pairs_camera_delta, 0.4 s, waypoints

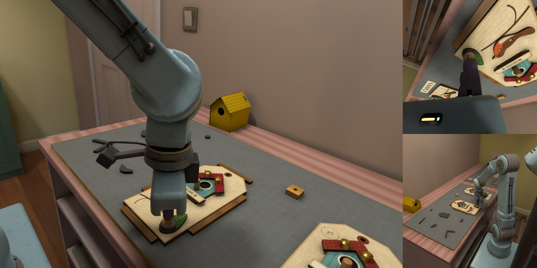R -52 119 400, -6 91 41, -12 -41 90, 0. Base. Camera 332, 7 -91 -40

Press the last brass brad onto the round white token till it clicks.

position x=-1 y=+15 z=+6 rotation rx=+0.0 ry=-0.5 rz=+0.9 | base forward=+0 left=+0 turn_left=+0.0
